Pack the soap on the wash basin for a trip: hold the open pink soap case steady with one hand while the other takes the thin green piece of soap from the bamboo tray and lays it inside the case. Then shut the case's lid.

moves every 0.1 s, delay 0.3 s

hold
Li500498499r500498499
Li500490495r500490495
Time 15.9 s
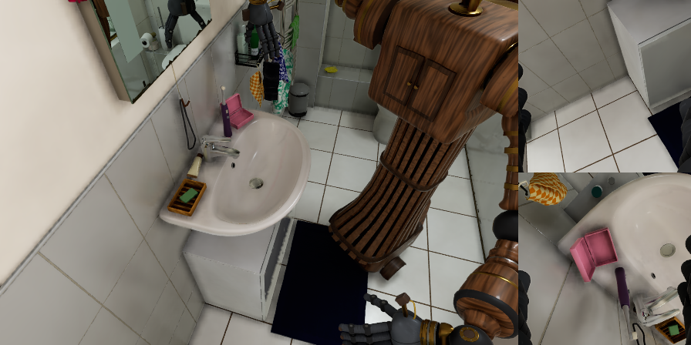C549 R498632509500600500556500417126t500425645i523574647m500574647r477574647e545593578 L556708307423550540561536571126t500576645i523426647m500426647r477426647e658676348

Li500486493r500486493
Li500480489r500480489
Li500484491r500484491
Li500487491r500487491
Li500491492r500491492
hold
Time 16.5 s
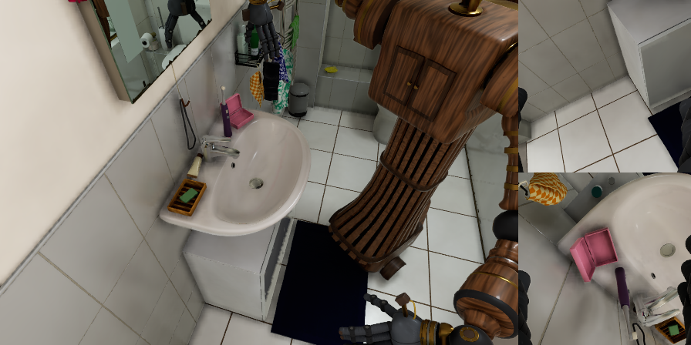C549 R498632509500600500556500417126t500425645i523574647m500574647r477574647e545593578 L556708307423550540561536571126t500576645i523413640m500426647r477413640e658676348

hold
R500498500e500498500 L500498500
R500493500e500493500 L500493500i500499500r500499500e500493500
R500486500e500487500 L500486500e500487500
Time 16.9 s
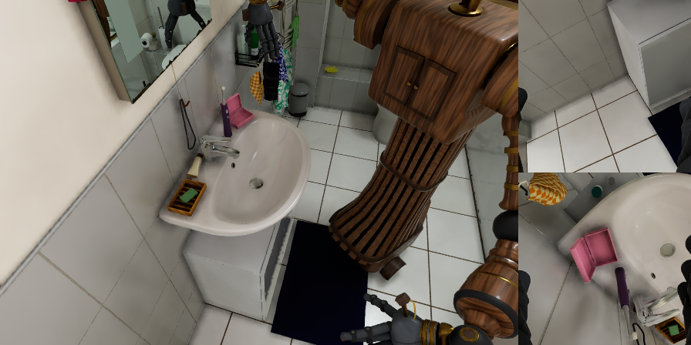C549 R498632509500600500556500417126t500425645i523574647m500574647r477574647e545593578 L556708307423550540561536571126t500576645i523400631m500426647r477400631e658676348

R501480500e501480500 L501480500e500481500
R501475500e503468500 L501475500e501478499
R500473500e505462499 L501473500e501478499
R500476500e503470499 L500476500e501479500
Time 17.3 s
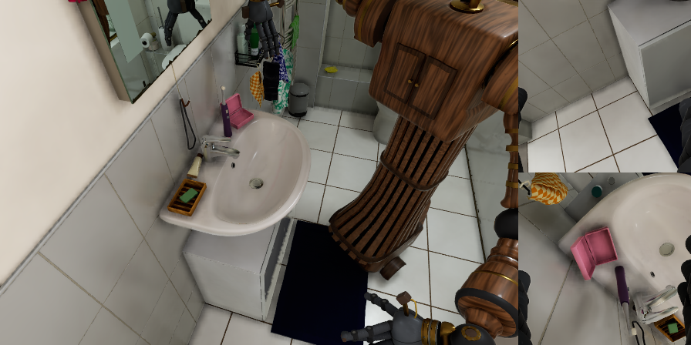C549 R498628509500600500556500417126t500425645i523574647m500574647r477574647e545590578 L556705307423550540561536571126t500576645i523397629m500426647r477397629e658673348

R500479500e500479500 L500479501e500480500
R500480500e499482500 L499480501e500480500
R500480500e500481500 L500480500e500480500
R500480500e500480500 L500480500e500480500
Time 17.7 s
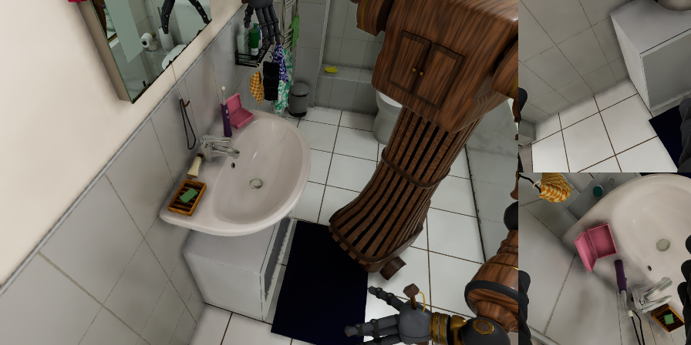C549 R498619509500600500556500417126t500425645i523574647m500574647r477574647e546576578 L556695307423550540561536571126t500576645i523398629m500426647r477398629e658663348

R500480500e500481500 L501480500e500480500
R501479500e500480500 L500479500e500480500
R500479500e500479500 L500480500e500480500
R500479500e500478500 L500479500e500479500
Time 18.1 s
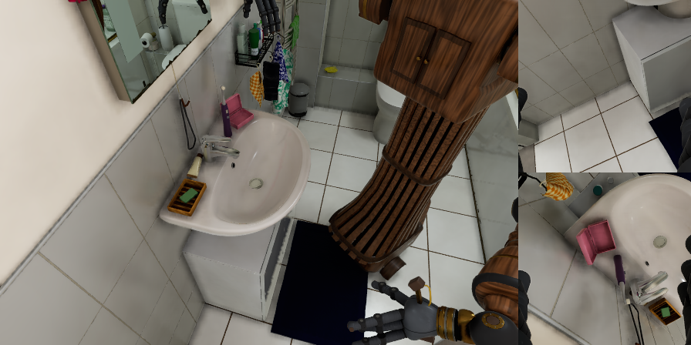C549 R498609509500600500556500417126t500425645i523574647m500574647r477574647e546567578 L556685307423550540561536571126t500576645i523398629m500426647r477398629e658655348

R500480500e499481500 L500480500e500479500
R500483500e496492501 L500483500e499480501
R500489500e494503501 L500489500e499484501
hold
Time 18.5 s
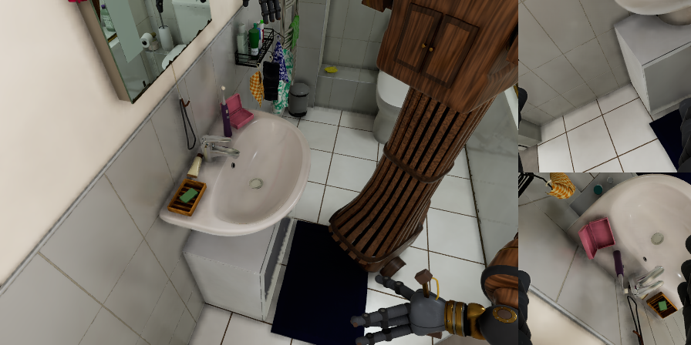C549 R498600509500600500556500417126t500425645i523574647m500574647r477574647e546558578 L556676307423550540561536571126t500576645i523398629m500426647r477398629e658646348

L500499501
hold
hold
hold
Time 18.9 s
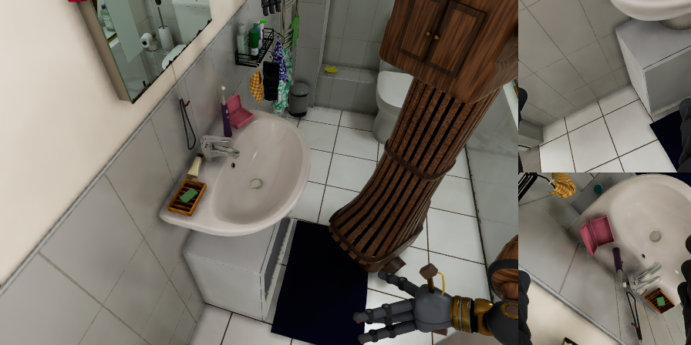C549 R498595509500600500556500417126t500425645i523574647m500574647r477574647e545557578 L556671307423550540561536571126t500576645i523398629m500426647r477398629e658639348

R500501495498502501500t500505500i500495500m500495500r500495500 L499499502501500500500t500495500m500505500
R498505488496505502500t500512500i500488500m500488500r500488500 L497500505502500500500t500488500m500512500
R497509480494507501500 L496500507503501500500m500512500
R497513473492509500500t500510499i500490499m500489499r500489499 L496501508503501499500t500490499m500511499
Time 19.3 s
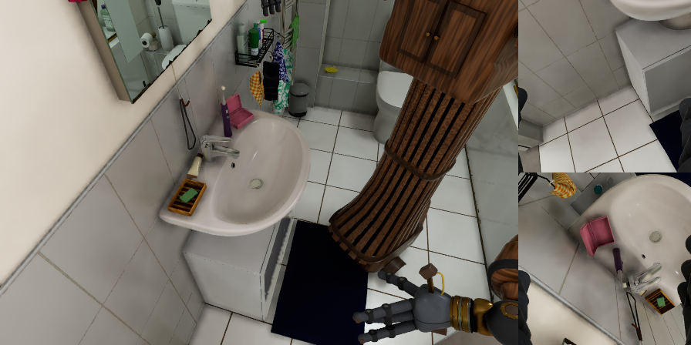C549 R498595509500600500556500417126t500425645i523574647m500574647r477574647e545556578 L556671308423550540561536571126t500576645i523398629m500426647r477398629e658639348

R498518464489511499500t500507499i500489499m500489499r500489499 L496501509504501499500t500492500m500511500
R498523458485513497500t500506500i500489500m500489500r500489500 L496501511505501499500t500493500m500510500
R497526457483515494500t500506500i500488500m500488500r500488500 L494501513505501499500t500494500m500505500
R495527459483516492500t500507500i500487500m500487500r500487500 L492501514505501499500t500494500m500504500
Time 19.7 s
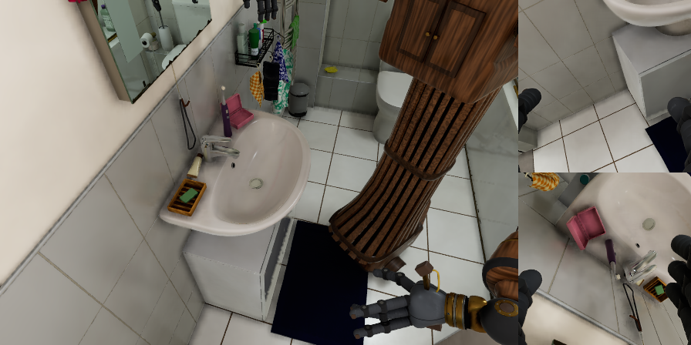C549 R497599501498600492547494412107t500436645i523561647m500561647r477561647e546546576 L555672310424549543562533571107t500564645i523398629m500439647r477398629e656640349

R493527462483517492500t500508500i500488500m500488500r500488500 L492501516506501499500t500501500m500504500
R493526465483518492500t500509499i500488500m500488500r500488500 L492502516507501499500t500494501i500502502m500518500r500502502
R492523468483518492500t500510499i500489500m500490500r500490500 L492503517507501499500t500498499i500500499m500501500r500500499
R491522471483518493500t500510500i500495500m500495500r500495500 L491502519507501499500t500496499m500497500
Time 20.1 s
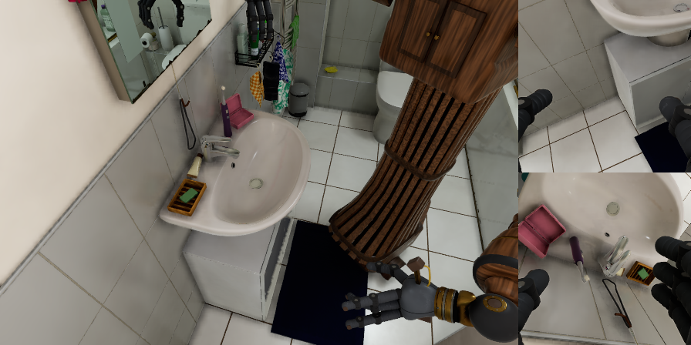C549 R496610482502596471526471408087t500443645i523548647m500547647r477547647e543534568 L552672316425547547563527573092t500557646i523398629m500447647r477398629e654642351

R490521474484519494500t500511500i500496500m500496500r500496500 L491502521508501499500t500498499
R489519477484520495500t500511500i500498500 L490502522509502498500i500496496r500496496
R488517481485520496500t500503500i500499500m500499500r500499500 L490502522509502498500i500496496r500496496
R488515483485521497500t500505500i500495500m500495500r500495500 L490502522508502498500i500496496r500496496
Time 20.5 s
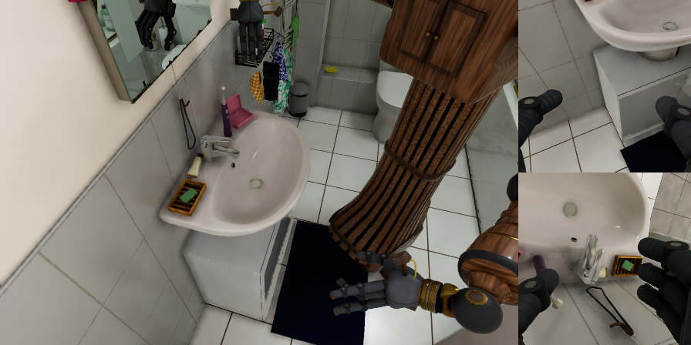C549 R493619469502587451501451413067t500451645i523536647m500536647r477536647e536534561 L549673322427543552564519574081t500554646i523399631m500456647r477399631e651644354

R489513486486521498500i500499500m500499500r500499500 L490502522508501498500
R491510489487521498500t500505500 L490502522508501498500
R494507494490516499500i500499500m500499500r500499500 L493502517507501499500
R495505498494512500500t500509498i500496499m500496499r500496499 L495501512505501499500i500496496r500496496
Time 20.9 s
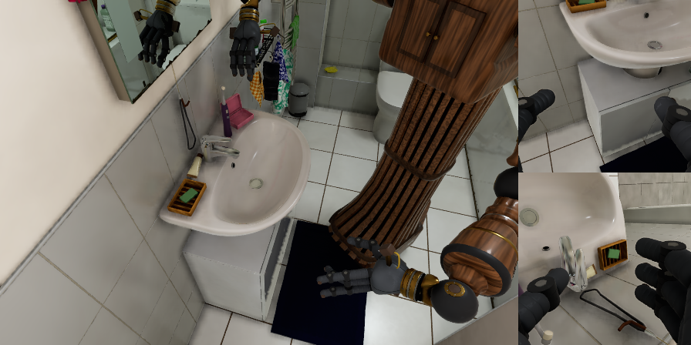C549 R487628458489572432470432433056t500460645i523534647m500534647r477534647e532538559 L544674333429537560567506574086t500553645i523401632m500449647r477401632e646646358

R496503500496510500500t500502500i500501500m500501500r500501500e498505501 L496500509504501499500
R497503500496509500500 L496500509503501499500
R497503500494511500500 L496501511504501499500
R496503503493516500500i500501500m500501500r500501500 L493500516506501499500i500496496r500496496
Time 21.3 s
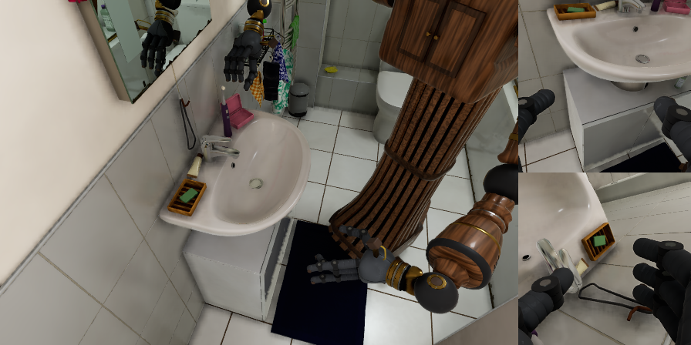C549 R483632455472562427454424453049t500465645i523532647m500532647r477532647e529541558 L541675341431533565568497574085t500553645i523402633m500449647r477402633e643647361

R496505507492521499500 L491502520507501498500
R496505512491523499500 L490502522508501497500
R497505517492524499500 L491502521508501497500
R499505521493524499500 L491501520507501498500i500496496r500496496
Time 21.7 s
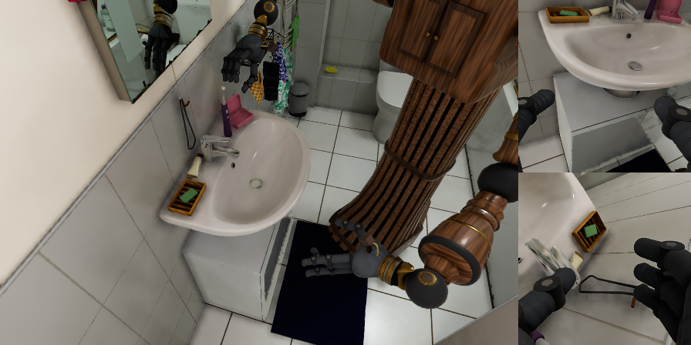C549 R481633456459556428447421469049t500466645i523533647m500533647r477533647e529545559 L538676346432529568569491572085t500553645i523402633m500449647r477402633e640648364

R501505525494524499500 L492501518506501498500
R502505528495524498500 L493501517506501498500i500494494r500494494
R503507531495524497500 L493501516506501498500
R503510534496524496500 L493502515506501498500
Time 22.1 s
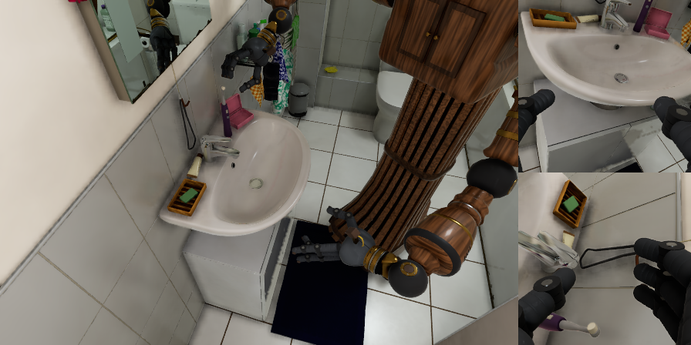C549 R480635463436549441439420499049t500466645i523533646m500533646r477533646e528550561 L534676355435524572569480569085t500553645i523402633m500449647r477402633e637649368

R502513536496523494500 L494501514505501498500i500496496r500496496
R499518536494523492500 L494500514505501499500
R498523537493522491500 L495500514504500499500
R495529535492520489500 L495500512504500498500
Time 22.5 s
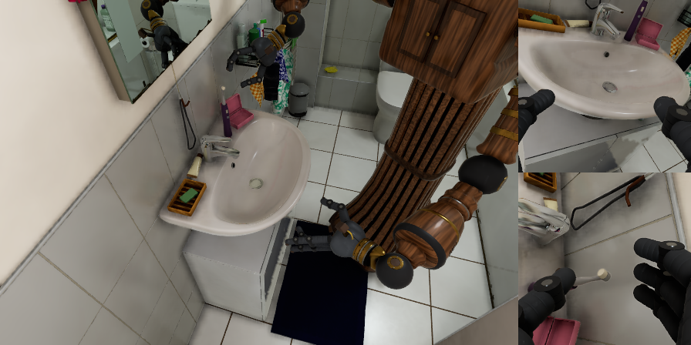C549 R480639477421549463440424527049t500466645i523533646m500533646r477533646e530557565 L531677362436519575569472566085t500553645i523401632m500449647r477401632e633650372

R492534532490518488500e521535521 L496501510504501498500
R491535528489515489500e523537519 L495501509503501499500i500496496r500496496
R491534523489513490500e514520510 L495501509503500499500
R492530519489510491500e513519508 L497500508503500499500
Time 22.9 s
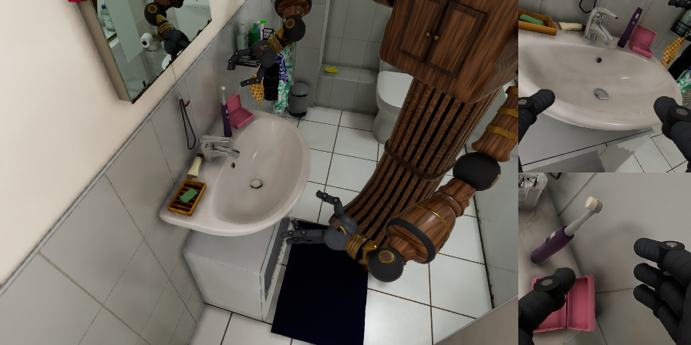C549 R479649492420558484444437553049t500466645i523533646m500533646r477533646e536568573 L529677368437515576569466564085t500553645i523402633m500449647r477402633e631650375

R493526513490507492500e525537513 L499500506502500499500
R494522508491505495500e528543511 L499500505502500499500i500496496r500496496
R496518505493504497500e523535506 L499500505
R498511502496502498500e515524502 L499500504501501500500
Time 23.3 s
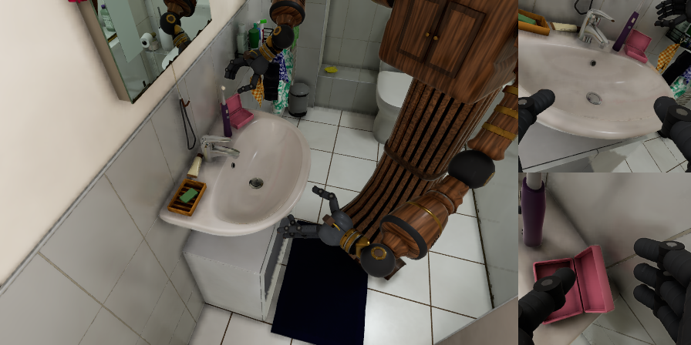C549 R475664503427567488448456573049t500466645i523533646m500533646r477533646e543580579 L527678372438513578569461561085t500553645i523402633m500449647r477402633e630650377

R499505499 L499500502501501500500
Li500496496r500496496
hold
hold
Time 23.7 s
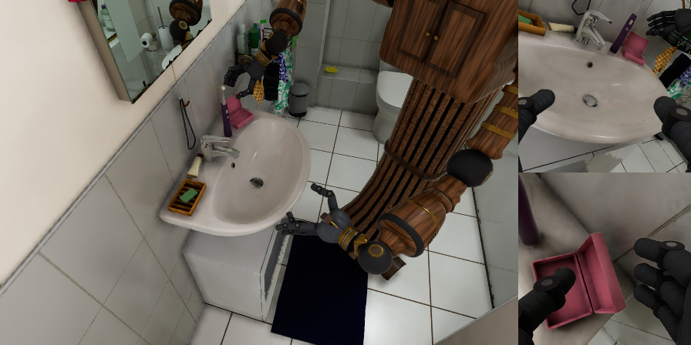C549 R474672506430570485450467580049t500466645i523533646m500533646r477533646e553596582 L526678374439512578569459560085t500553645i523402633m500449647r477402633e629651378

hold
Li500496496r500496496
R500500500t500502500i500499500m500498500r500499500
R499501500500499499500t500505500i500495500m500495500r500495500 L500500500
